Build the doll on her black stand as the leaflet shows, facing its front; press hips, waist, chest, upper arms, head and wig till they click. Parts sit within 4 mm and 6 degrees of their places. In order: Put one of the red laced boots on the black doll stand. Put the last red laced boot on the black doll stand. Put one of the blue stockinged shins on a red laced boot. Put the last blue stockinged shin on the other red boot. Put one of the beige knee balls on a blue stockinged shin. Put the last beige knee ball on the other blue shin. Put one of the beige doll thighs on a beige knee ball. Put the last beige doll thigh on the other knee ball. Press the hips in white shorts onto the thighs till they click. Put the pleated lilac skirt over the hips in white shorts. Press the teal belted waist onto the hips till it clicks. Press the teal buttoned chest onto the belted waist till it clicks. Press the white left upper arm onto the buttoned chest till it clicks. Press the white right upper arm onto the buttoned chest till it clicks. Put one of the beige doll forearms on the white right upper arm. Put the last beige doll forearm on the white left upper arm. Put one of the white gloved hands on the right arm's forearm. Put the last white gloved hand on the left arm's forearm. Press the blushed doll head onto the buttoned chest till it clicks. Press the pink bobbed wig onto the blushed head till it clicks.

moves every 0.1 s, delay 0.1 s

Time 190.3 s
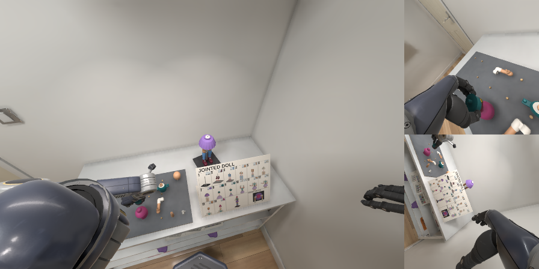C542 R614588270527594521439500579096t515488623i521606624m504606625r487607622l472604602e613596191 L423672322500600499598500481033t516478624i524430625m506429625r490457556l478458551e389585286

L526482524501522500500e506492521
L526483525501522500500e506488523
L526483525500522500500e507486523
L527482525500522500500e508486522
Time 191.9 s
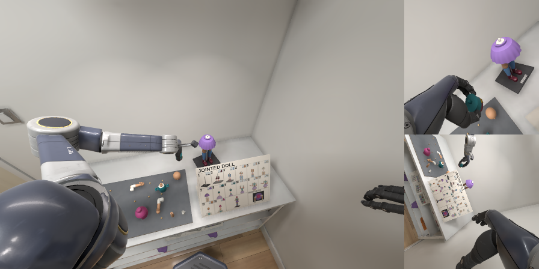C542 R614588270527594521439500579096t515488623i521606624m504606625r487607622l472604602e613596191 L473643369500600499501499400033t516478624i524430625m506429625r490457556l478458551e406559316

L527486526501522499500e516486512
L527487525501522499500e517487512
L526488525500522500500
L526489525500522500500
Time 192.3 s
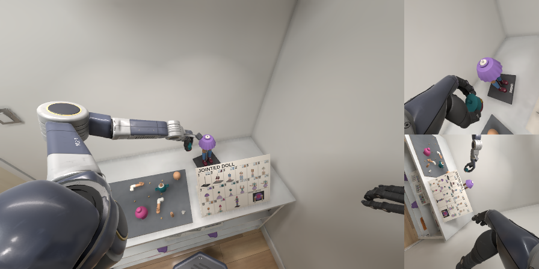C542 R614588270527594521439500579096t515488623i521606624m504606625r487607622l472604602e613596191 L486638380500600499467499405033t516478624i524430625m506429625r490457556l478458551e414553321

L526489525501522499500
L526491523501522499500
L525492523501522500500
L524494522501522500500
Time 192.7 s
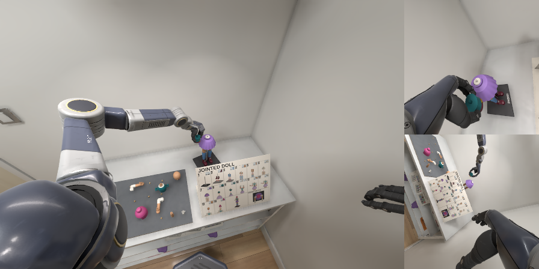C542 R614588270527594521439500579096t515488623i521606624m504606625r487607622l472604602e613596190 L498633391500600500438500421033t516478624i524430625m506429625r490457556l478458551e422557326

L523496520500522500500
L521498517500521500500e528524511
L518500515501519500500
L513501511501516500500
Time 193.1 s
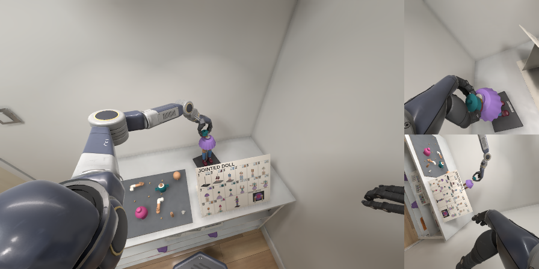C542 R614588270527594521439500579096t515488623i521606624m504606625r487607622l472604602e612596190 L508633400500600499417499444033t516478624i524430625m506429625r490457556l478458551e433568331

L509502506501512500500
L504501503501506500500
hold
hold
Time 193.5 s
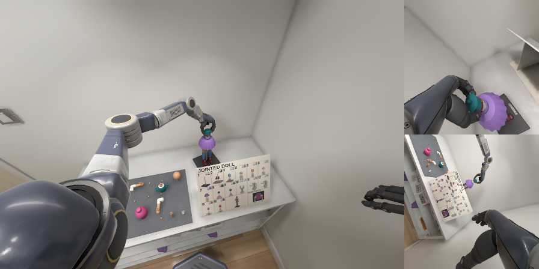C542 R614588270527594521439500579096t515488623i521606624m504606625r487607622l472604602e612596190 L510634402500600500411500454033t516478624i524430625m506429625r490457556l478458551e439571332

hold
Lt500480495m501510497
hold
hold
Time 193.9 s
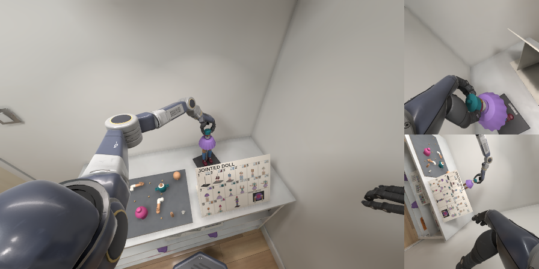C542 R614588270527594521439500579096t515488623i521606624m504606625r487607622l472604602e612596190 L510634402500600500411500454033t515478624i524430625m507429625r490457556l478458551e439571332

hold
hold
L498498498
hold
hold
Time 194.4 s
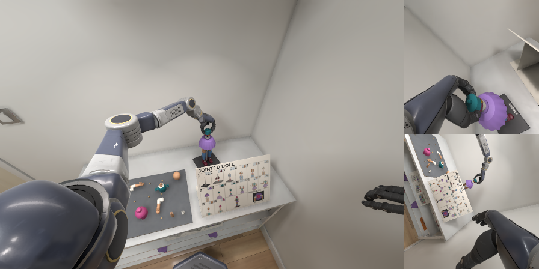C542 R614588270527594521439500579096t515488623i521606624m504606625r487607622l472604602e612596190 L510633402500600500411500454033t514478624i524430625m507429625r490457556l478458551e438571332

hold
L499503498501498499500
L499506497501496499500
L499507497t502480495
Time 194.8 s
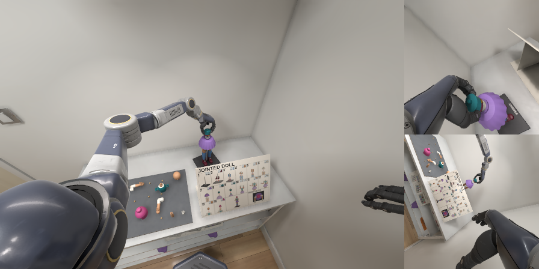C542 R614588270527594521439500579096t515488623i521606624m504606625r487607622l472604602e612596190 L510635401500600501412501452033t514478624i524430625m507429625r490457556l478458551e437572331

L499507498
L499508499
L499509499
L498506498
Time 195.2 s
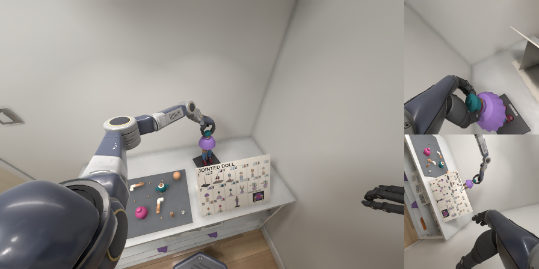C542 R614588270527594521439500579096t515488623i521606624m504606625r487607622l472604602e612596190 L510638401501600501413501451033t515478624i524430625m507429625r490457556l478458551e437574331

hold
hold
L498502499500500500500t503481495i498511497
Lt503480495m499511496
L499504498
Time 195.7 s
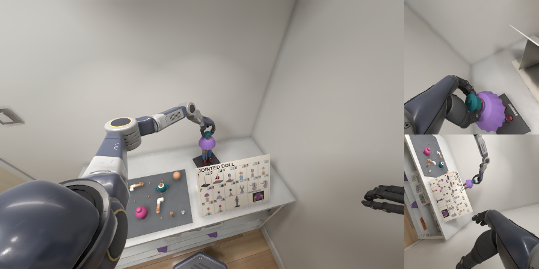C542 R614588270527594521439500579096t515488623i521606624m504606625r487607622l472604602e612596190 L510638401501600501413501451033t515478624i524430625m507429625r490457556l478458551e437574331

L499506498t503479495
L499508498
L499509498
L498509498
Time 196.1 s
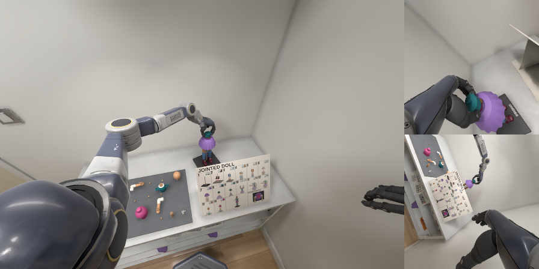C542 R614588270527594521439500579096t515488623i521606624m504606625r487607622l472604602e612596191 L511639402501600502413502450033t515478624i523430625m506429625r490457556l478458551e438575332

L498508498
L498502498e500495501
L498495498e499493501
L498495498
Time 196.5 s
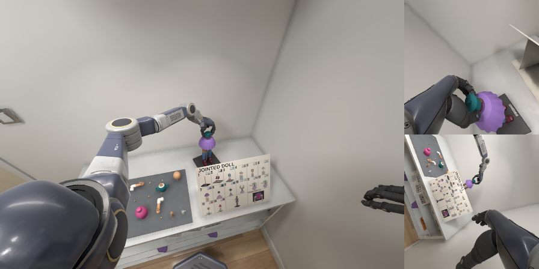C542 R614588270527594521439500579096t515488623i521606624m504606625r487607622l472604602e612596191 L510639401501600501413501451033t515478624i523430625m506429625r490457556l478458551e437573332

L499495498
hold
hold
Lt502484497i499509498m500509498
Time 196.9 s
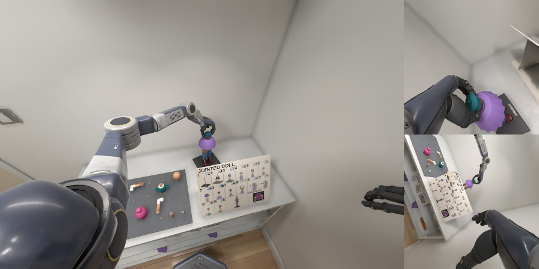C542 R614588270527594521439500579096t515488623i521606624m504606625r487607622l472604602e612596190 L510638401501600501413501451033t515478624i523430625m506429625r490457556l478458551e437573331

Lt501495499i500503499m500503499
Lt500501500i500499500m500499500
L499496498t500502500i500498500m500498500
Lt500503500i499497500m500497500
Lt500504500i500496500m500496500
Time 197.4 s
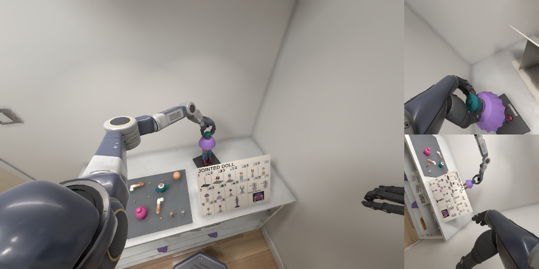C542 R614588270527594521439500579096t515488623i521606624m504606625r487607622l472604602e612596190 L510638401501600501413501451038t515480625i524427625m506426626r490457556l478458551e437573331

Lt500506500i500494500m500494499r500501502l501502502
Lt500504500m500496500r500502506l501503503
Lm500498500r500502506l500502505
Lr500501503
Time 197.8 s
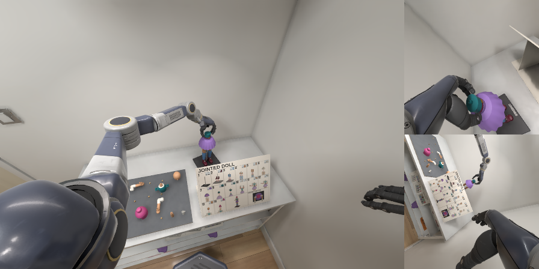C542 R614588270527594521439500579096t515488623i521606624m504606625r487607622l472604602e612596190 L510638401501600501413501451049t515485625i524422625m506420625r490459560l479461554e437573331

L500499497m500501500r500500502l500500502
L503494488r500500502l501500502
L505488477r500501503
L502487464500501500500r500500502l501500502e478484495
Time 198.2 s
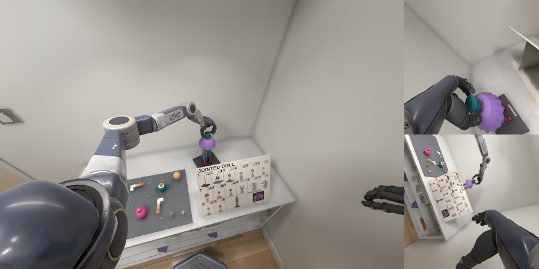C542 R614588270527594521439500579096t515488623i521606624m504606625r487607622l472604602e612596190 L512636397501600501413501451049t515485625i524421625m506421626r490460563l478461557e433570330

L495491456500504500500t500496500i500504500m500505500r500500502l500500502e470484490
L484501456500510500500t500495500i500505500e469497487
L475509461499516500500t500495500i500505500m500505500e470512484
L471514467499518500500t500495500i500505500m500505500e472520482
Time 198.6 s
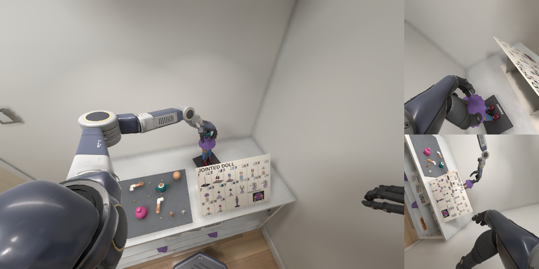C542 R614588270527594521439500579096t515488623i521606624m504606625r487607622l472604602e612596191 L507634380500600502408501460042t515482625i524425625m506426626r490460566l478461559e419568325

L468519471499519500500t500496500i500504500e476525481
L467521475499519500500t500495499m500503499e480525481
L466522478500519500500t500498500m500501500e483521482
L465524479500519500500e486519483
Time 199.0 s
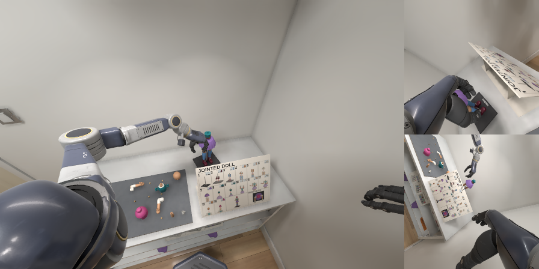C542 R614588270527594521439500579096t515488623i521606624m504606625r487607622l472604602e613596190 L494643368501600501401501487032t515477624i524429625m506430625r490460566l478461559e409578316

L463524481499518500500
L463525482499518500500
L463526483499519501500
L462527484500519501500
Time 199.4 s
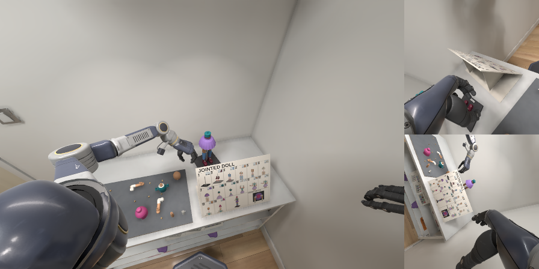C542 R614588270527594521439500579096t515488623i521606624m504606625r487607622l472604602e613596191 L477654360501600500401501516032t515477625i524429625m506430626r490460566l478461559e405586309

L462528485500519500500e498509493
L461528486500519501500e500507496
L461529487500518501500e503508499
L461530487500518501500e504508500
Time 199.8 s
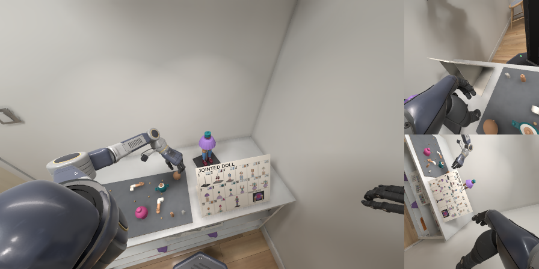C542 R614588270527594521439500579096t515488623i521606624m504606625r487607622l472604602e613596191 L460667354500600500410500543032t515477625i524429625m506430626r490460566l478461559e404590306

L462530488500518501500e506508501
L466527490500514500500e506509501
L471524491500509500500e505507500
L478519493500505501500e505507500
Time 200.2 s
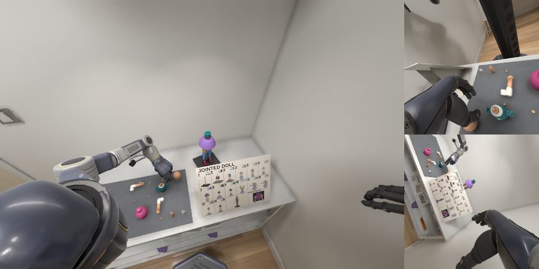C542 R614588270527594521439500579096t515488623i521606624m504606625r487607622l472604602e613596191 L444679350501600500422501563032t515477625i524429625m506430626r490460566l478461559e406594306

L485514496
L493508498
hold
hold
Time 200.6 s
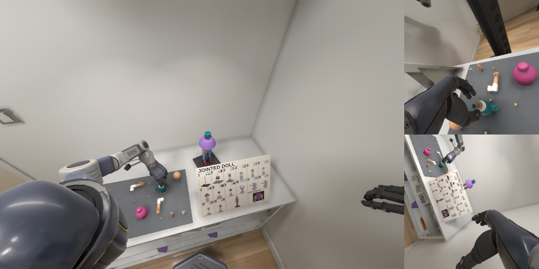C542 R614588270527594521439500579096t515488623i521606624m504606625r487607622l472604602e613596191 L439685349500600500424500565032t515477625i524429625m506430626r490460566l478461559e407596306

L500499499
hold
hold
L500506499
L500512499
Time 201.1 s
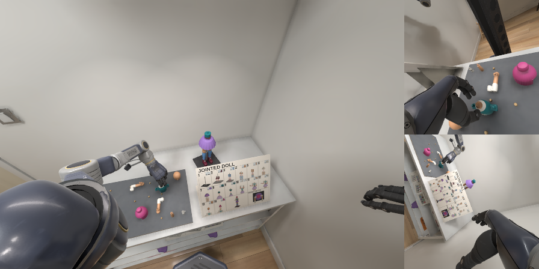C542 R614588270527594521439500579096t515488623i521606624m504606625r487607622l472604602e613596191 L439685349500600500424500565032t515477625i524429625m506430626r490460566l478461559e408596306

L500514499
L500513500
L500509499
L500505499
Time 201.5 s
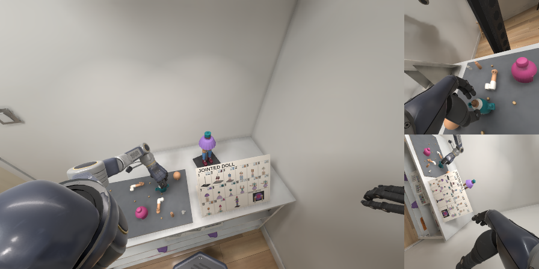C542 R614588270527594521439500579096t515488623i521606624m504606625r487607622l472604602e613596190 L439691349500600500424500565032t515477625i524429625m506430626r490460566l478461559e411599307

L499502499
hold
hold
Lt500495500i500505500m500506500
hold
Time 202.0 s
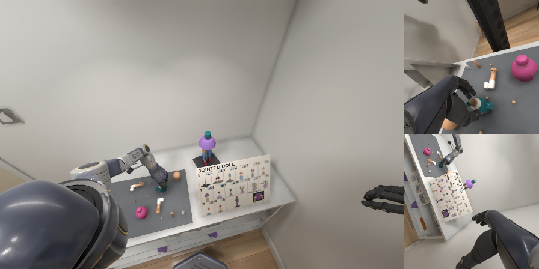C542 R614588270527594521439500579096t515488623i521606624m504606625r487607622l472604602e613596191 L439692349500600500424500565032t515477625i524430625m506430626r490460566l478461559e411600307

Lt500495500i500505500m500506500
Lt500495500i500505500m500506500
Lt500495500i500505500m500506500
Lt500495500i500506500m500506500
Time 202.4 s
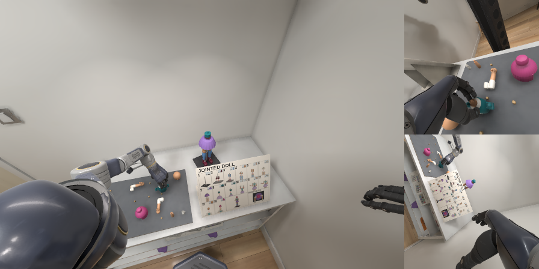C542 R614588270527594521439500579096t515488623i521606624m504606625r487607622l472604602e613596191 L439692349500600500424500565018t515470625i524436626m506438626r490460566l478461559e411600307

Lt499500500i500506500m500506500
Li500506500m500507499
Li500506500m500508499
Li500506500m500508499
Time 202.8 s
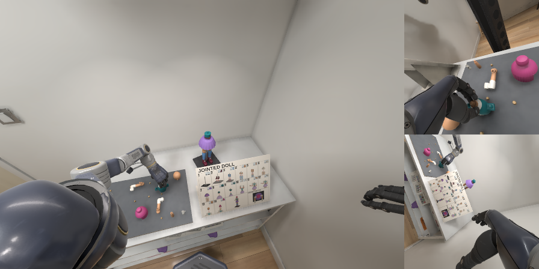C542 R614588270527594521439500579096t515488623i521606624m504606625r487607622l472604602e612596191 L439692349500600500424500565014t515472625i524443626m506442627r490460566l478461559e411600307

Lt500493498i500502499m500503498
Lt501484496i499504498m499505497r500500498l501500499
Lt502476493i498506497m499508495r500500497l501500497
Lt502475492i498508496m499511494
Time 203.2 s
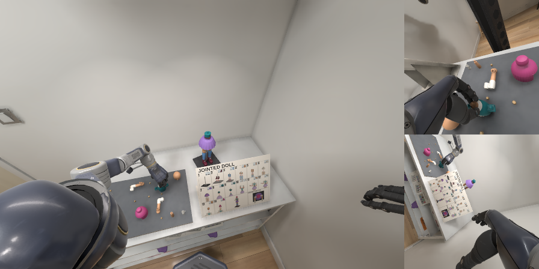C542 R614588270527594521439500579096t515488623i521606624m504606625r487607622l472604602e612596191 L439692349500600500424500565011t515471625i524446625m506443626r490460565l479461559e411600307

L500498499i498509496r500500497l501500497
L500493499r500500497l501499498
L500486500l501499498
L500481499r500500497l500500498e489488498
